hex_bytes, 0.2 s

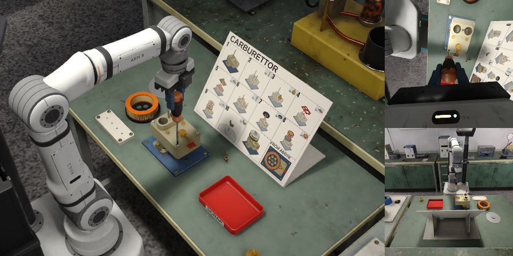R -49 1008 1037, -1 100 -1, 60 1 80, 31. Base. Camera 1292, 0 73 68, 100 0 0

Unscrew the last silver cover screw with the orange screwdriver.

7FD80C8037F0802D77FFF800800800
